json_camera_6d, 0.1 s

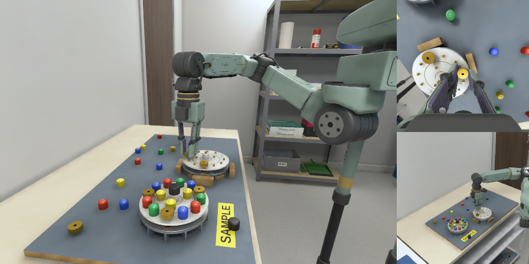R -31 53 635, -2 96 28, -89 -14 43, 22. Base. Camera 315, 2 -96 -28
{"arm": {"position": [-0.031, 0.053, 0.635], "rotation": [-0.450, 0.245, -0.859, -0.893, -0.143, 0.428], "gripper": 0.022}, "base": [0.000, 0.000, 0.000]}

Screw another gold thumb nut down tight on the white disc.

{"arm": {"position": [-0.031, 0.053, 0.635], "rotation": [-0.442, 0.246, -0.863, -0.897, -0.140, 0.419], "gripper": 0.037}, "base": [0.000, 0.000, 0.000]}
